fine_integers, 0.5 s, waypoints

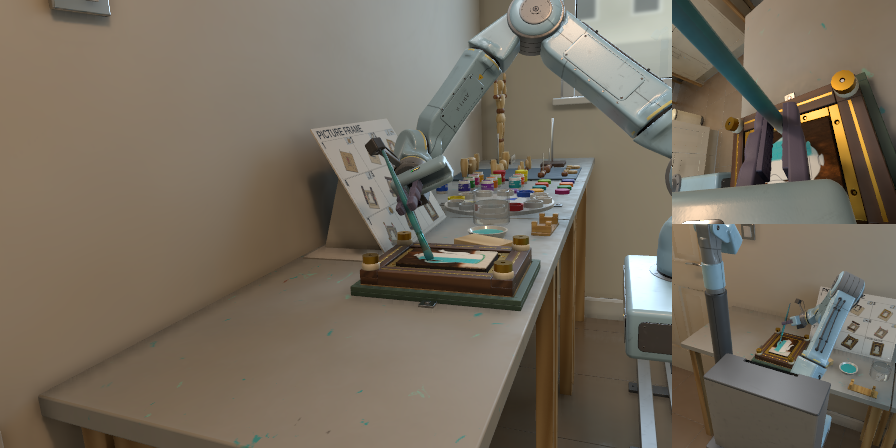R 518 234 133, -16 91 -38, 92 0 -39, 9. Base. Camera 204 1108 304, 44 -87 -20, -90 -44 -7
51764,23372,13344,-15949,-12273,-6280,940,0,0,0

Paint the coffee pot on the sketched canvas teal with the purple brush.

52171,23403,14066,-15977,-12360,-6374,0,3,-6,0
